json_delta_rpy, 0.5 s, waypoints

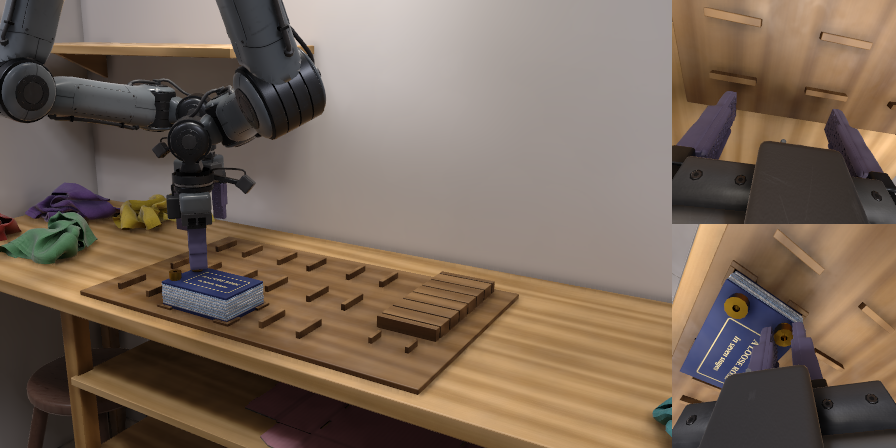R 163 115 72, 0 0 -100, 28 96 0, 19. L 243 310 91, 0 0 -100, -89 -45 0, 94. Base. Camera -213 -990 452, 49 83 -27, 86 -51 0

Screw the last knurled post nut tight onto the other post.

{"right": {"position": {"x": -1.3, "y": 0.3, "z": 0.0}, "rotation": {"roll": 0.3, "pitch": 0.0, "yaw": -59.5}, "grip": 0.11}, "left": {"position": {"x": 0.0, "y": 0.2, "z": 0.1}}, "base": {"forward": -0.1, "left": -0.1, "turn_left": 0.0}}
